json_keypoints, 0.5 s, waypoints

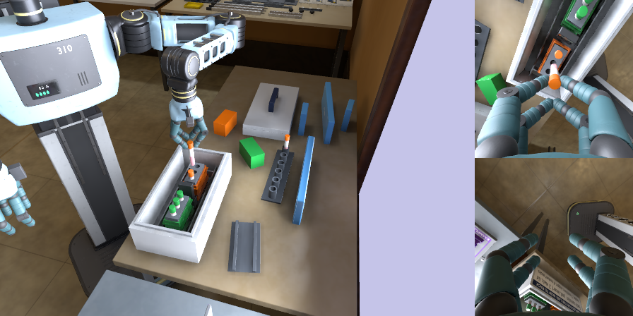R 362 -201 190, 0 0 -100, -100 6 0, 41, tips 19 -29 131, 19 29 131, -19 29 131, -19 -29 131. L 359 223 192, 0 -1 -100, -39 -92 1, 10, tips 18 14 131, 19 -12 131, -19 -6 128, -19 5 128. Base. Camera 984 -86 735, -60 45 -66, 60 80 0
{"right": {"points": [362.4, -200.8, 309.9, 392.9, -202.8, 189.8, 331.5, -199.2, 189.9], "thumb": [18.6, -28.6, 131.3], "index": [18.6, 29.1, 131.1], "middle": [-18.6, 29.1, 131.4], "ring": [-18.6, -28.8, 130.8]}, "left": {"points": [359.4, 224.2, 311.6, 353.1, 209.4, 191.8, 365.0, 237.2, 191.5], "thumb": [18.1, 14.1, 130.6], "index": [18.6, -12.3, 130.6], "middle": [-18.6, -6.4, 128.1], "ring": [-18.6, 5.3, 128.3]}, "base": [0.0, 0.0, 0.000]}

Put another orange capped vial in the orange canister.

{"right": {"points": [362.5, -200.9, 309.8, 393.0, -202.9, 189.7, 331.7, -199.3, 189.8], "index": [18.6, 29.1, 131.2], "middle": [-18.6, 29.0, 131.4], "ring": [-18.6, -28.7, 130.9]}, "left": {"points": [361.1, 225.3, 277.6, 355.3, 214.3, 157.8, 363.2, 232.7, 157.4], "thumb": [18.2, 4.3, 127.5], "index": [18.6, 4.1, 123.6], "middle": [-18.6, 1.3, 123.9], "ring": [-18.6, -3.6, 124.5]}, "base": [0.1, 0.1, 0.000]}
